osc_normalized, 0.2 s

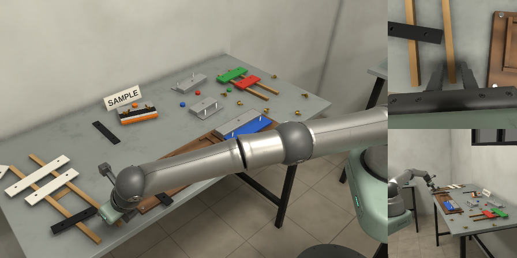R 792 270 19, 41 -23 -88, -49 -87 0, 30. Camera 481 813 768, 13 -78 -61, -99 -17 0

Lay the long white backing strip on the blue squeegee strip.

[0.000, 0.000, 0.000, 0.000, 0.000, 0.000, 1.00]
